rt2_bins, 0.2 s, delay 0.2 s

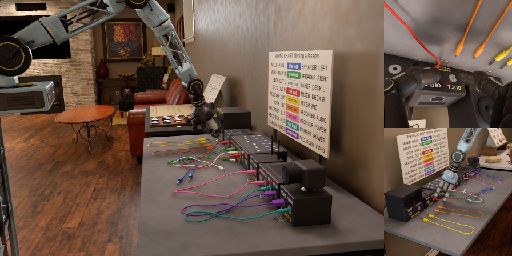R 871 195 85, 39 20 -90, -22 97 12, 23, tips 0 -24 158, 30 118 162, 0 22 160, -30 125 157. Camera 285 -1398 469, 29 94 -20, 95 -30 -3

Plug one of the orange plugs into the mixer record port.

0 128 135 122 128 128 130 218 128 128 128 128 127 129 128 128 128 128 128 128
